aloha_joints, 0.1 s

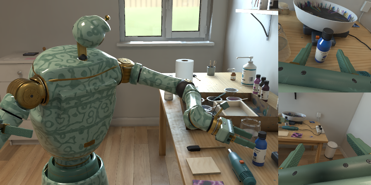R joints 22 43 54 125 -108 89 -71, 478 -418 282, 85 51 -7, 49 -76 43, 110. L joints 92 35 -83 88 37 -100 -58, 762 286 94, 81 48 -34, 51 -86 0, 64. Torso joints 145. Camera 1085 -611 566, -67 68 -31, 71 70 -1
[1.612, 0.611, -1.446, 1.543, 0.641, -1.748, -1.020, 0.59, 0.376, 0.742, 0.945, 2.184, -1.879, 1.555, -1.236, 1.00, 0.145]

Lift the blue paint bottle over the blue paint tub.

[1.616, 0.596, -1.471, 1.448, 0.592, -1.633, -1.056, 0.59, 0.376, 0.742, 0.945, 2.184, -1.878, 1.555, -1.236, 1.00, 0.145]
